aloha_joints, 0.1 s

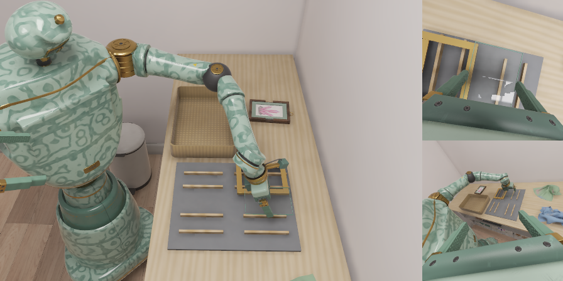R joints 83 59 -25 115 -83 99 -35, 389 -181 475, 12 85 -51, 97 -22 -14, 110. L joints 96 37 -108 69 -130 80 61, 643 340 71, 25 25 -93, 70 -71 0, 105. Torso joints 298. Base. Camera 994 -254 1028, -50 48 -72, 70 72 0
[1.678, 0.641, -1.878, 1.199, -2.264, 1.397, 1.064, 0.95, 1.452, 1.023, -0.440, 2.010, -1.456, 1.721, -0.614, 1.00, 0.298, 0.000, 0.000, 0.000]

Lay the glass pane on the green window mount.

[1.711, 0.819, -1.896, 1.381, -2.295, 1.393, 1.068, 0.92, 1.452, 1.023, -0.440, 2.010, -1.456, 1.721, -0.614, 1.00, 0.298, 0.000, 0.000, -0.001]
